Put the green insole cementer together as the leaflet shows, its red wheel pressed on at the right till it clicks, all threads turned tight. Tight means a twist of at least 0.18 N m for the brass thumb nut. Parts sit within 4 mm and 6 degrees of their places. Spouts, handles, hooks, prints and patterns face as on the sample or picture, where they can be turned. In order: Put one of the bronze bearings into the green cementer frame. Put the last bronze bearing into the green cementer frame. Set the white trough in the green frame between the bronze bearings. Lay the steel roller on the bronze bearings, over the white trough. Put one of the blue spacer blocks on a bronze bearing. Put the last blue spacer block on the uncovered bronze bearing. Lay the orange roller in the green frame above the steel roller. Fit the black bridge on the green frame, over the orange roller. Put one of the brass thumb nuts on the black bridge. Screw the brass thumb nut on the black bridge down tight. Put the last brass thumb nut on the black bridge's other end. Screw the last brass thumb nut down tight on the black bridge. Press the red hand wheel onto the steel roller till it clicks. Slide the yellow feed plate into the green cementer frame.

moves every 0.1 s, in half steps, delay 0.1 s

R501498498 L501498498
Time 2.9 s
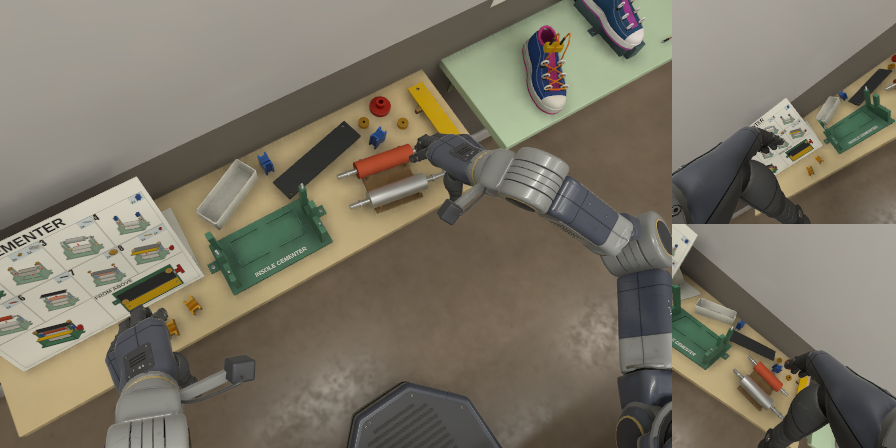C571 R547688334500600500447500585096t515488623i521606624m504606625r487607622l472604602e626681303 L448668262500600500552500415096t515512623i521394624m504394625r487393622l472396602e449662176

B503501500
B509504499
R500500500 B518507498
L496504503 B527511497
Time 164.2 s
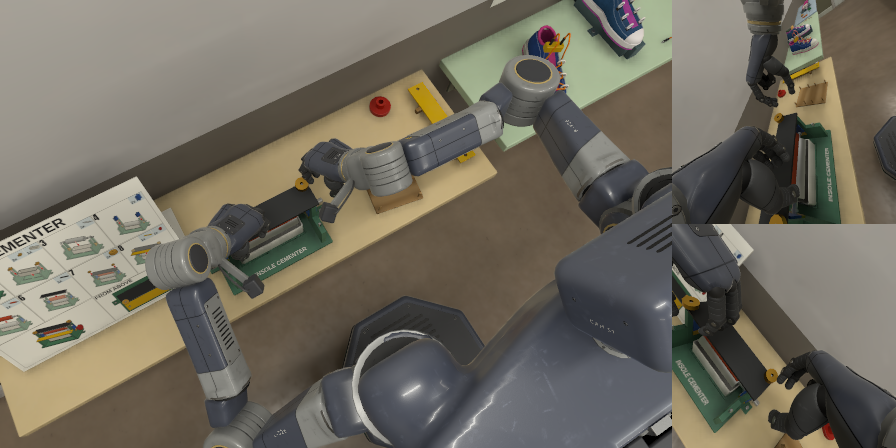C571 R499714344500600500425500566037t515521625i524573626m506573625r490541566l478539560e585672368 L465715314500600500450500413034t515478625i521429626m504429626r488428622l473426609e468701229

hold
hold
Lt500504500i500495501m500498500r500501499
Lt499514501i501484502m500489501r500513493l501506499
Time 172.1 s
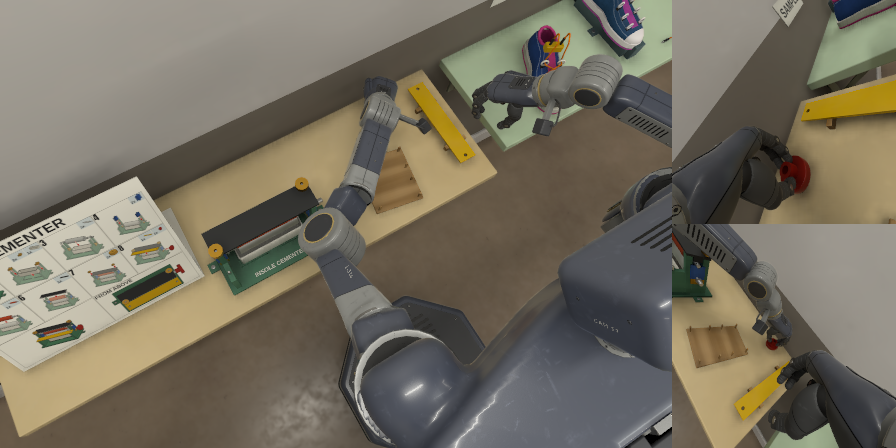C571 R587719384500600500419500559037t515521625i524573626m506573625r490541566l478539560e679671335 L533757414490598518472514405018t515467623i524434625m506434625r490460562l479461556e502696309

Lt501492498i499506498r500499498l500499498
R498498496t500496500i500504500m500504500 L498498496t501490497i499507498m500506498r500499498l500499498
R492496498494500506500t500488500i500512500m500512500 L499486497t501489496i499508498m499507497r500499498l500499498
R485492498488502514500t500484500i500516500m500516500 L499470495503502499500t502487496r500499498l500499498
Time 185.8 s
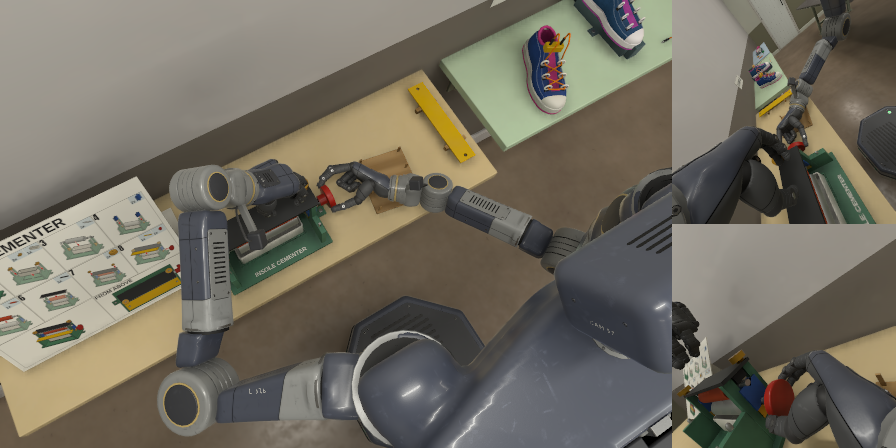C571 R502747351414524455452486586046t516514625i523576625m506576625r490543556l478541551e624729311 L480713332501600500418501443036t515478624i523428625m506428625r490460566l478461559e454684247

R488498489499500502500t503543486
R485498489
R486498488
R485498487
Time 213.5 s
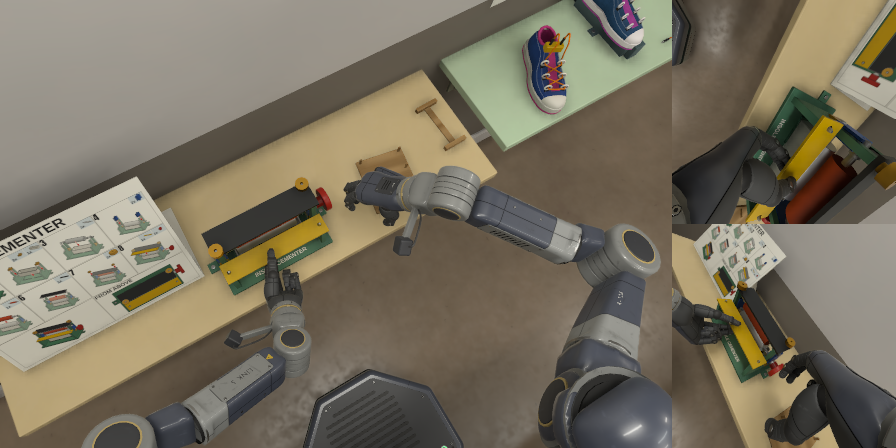C571 R522717331500600500414500551059t515510624i524584625m507584625r490540566l479539559e618684297 L471743315486501599509400502019t515470624i523436626m509437625r490459559l478460553e430680226

Lm498500500r500499504l500499504
Lt500499500m498500500l501501504
Lr500499503l501501504
Lr500500502
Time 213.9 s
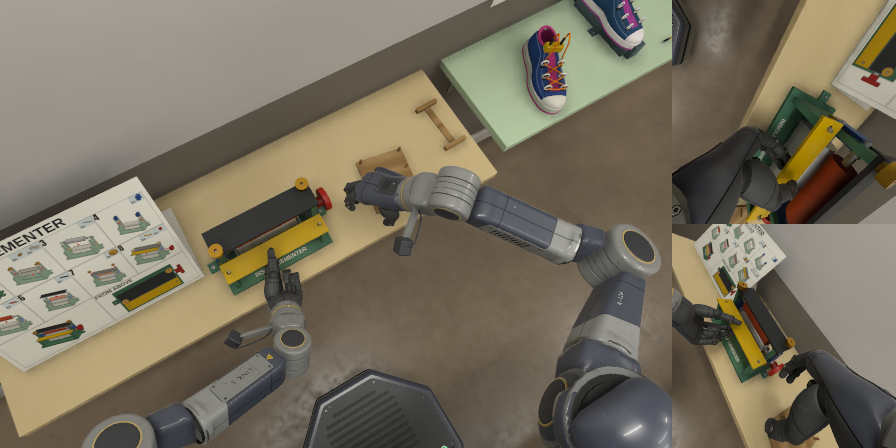C571 R522717331500600500414500551059t515510624i524584625m507584625r490540566l479539559e618684297 L471743315486501599509400502021t515471624i523436626m507435625r490459563l478460557e430680226

hold
Lr500501501
L504498489r500501501
L513498477
L519498465
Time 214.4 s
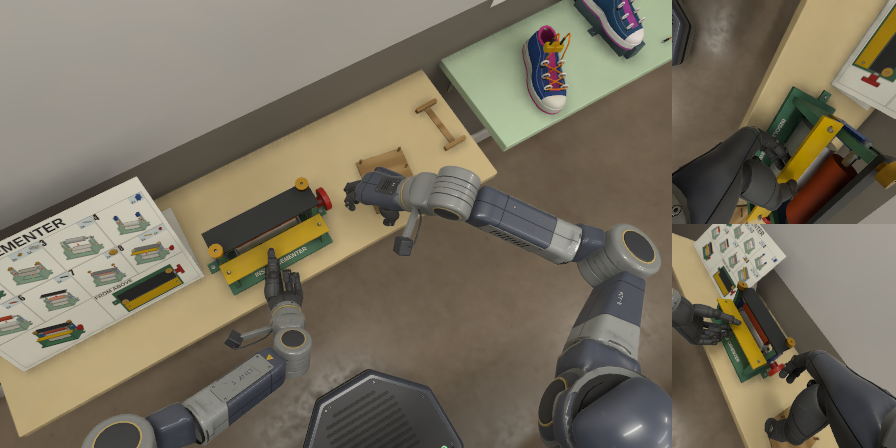C571 R522717331500600500414500551059t515510624i524584625m507584625r490540566l479539559e618684297 L472743314486501599509400502020t515471624i523436626m506435625r490459565l479461559e430680226

L524496456
L529488447t500508500i501492500m500492500
L534480439t500515500i501485500m500485500
L532478442
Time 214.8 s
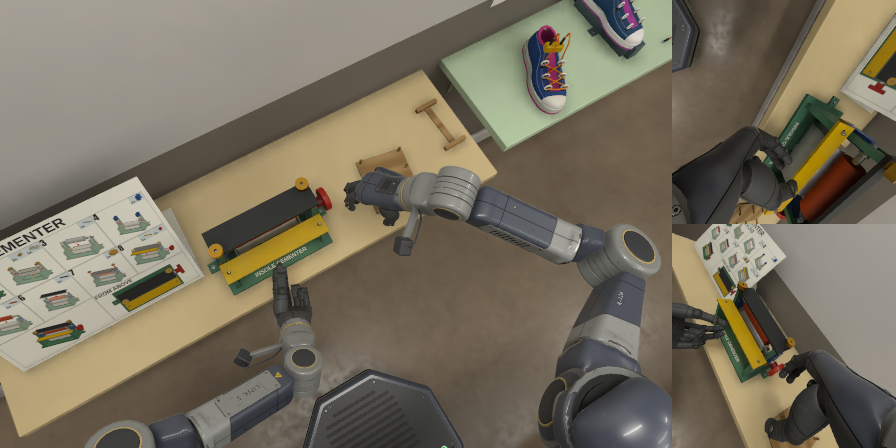C571 R522717331500600500414500551059t515510624i524584625m507584625r490540566l479539559e618684297 L478741303486501599509400502029t515475624i524431626m506431625r490460566l479461560e429682223

L524482456
L513488473
L504494489
hold
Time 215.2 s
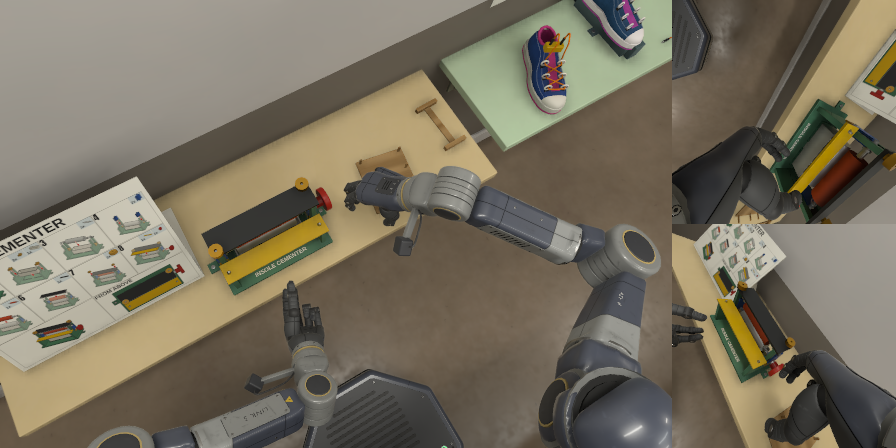C571 R522717331500600500414500551059t515510624i524584625m507584625r490540566l479539559e618684297 L482738295486501599509400502050t515486624i524421626m506421625r490460566l479461560e429683222

hold
hold
hold
hold
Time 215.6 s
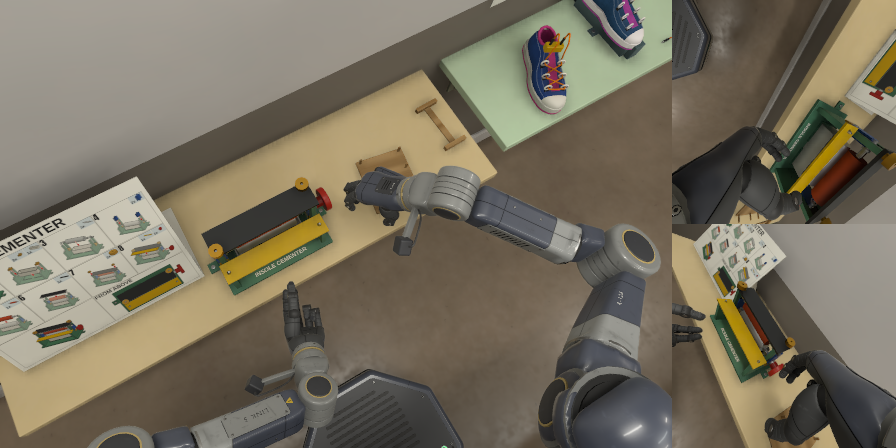C571 R522717331500600500414500551059t515510624i524584625m507584625r490540566l479539559e618684297 L482738295486501599509400502050t515486624i524421626m506420625r490460566l479461560e429683222

hold
hold
hold
hold
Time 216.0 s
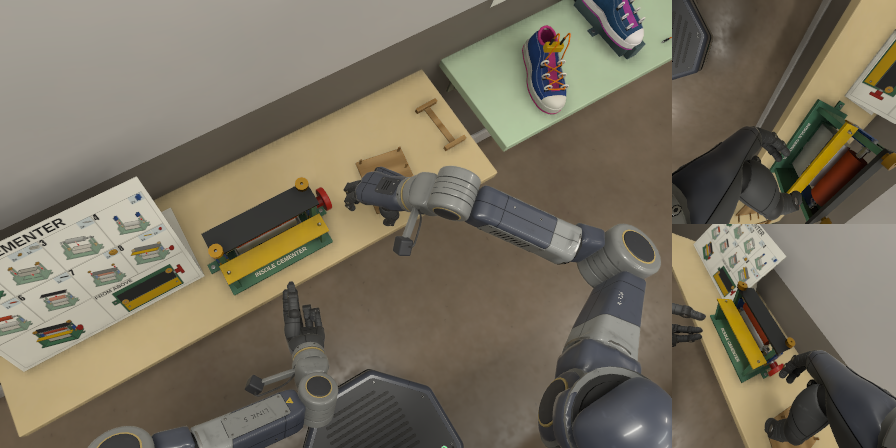C571 R522717331500600500414500551059t515510624i524584625m507584625r490540566l479539559e618684297 L482738295486501599509400502050t515486624i524421626m506420625r490460566l479461560e429683222

done
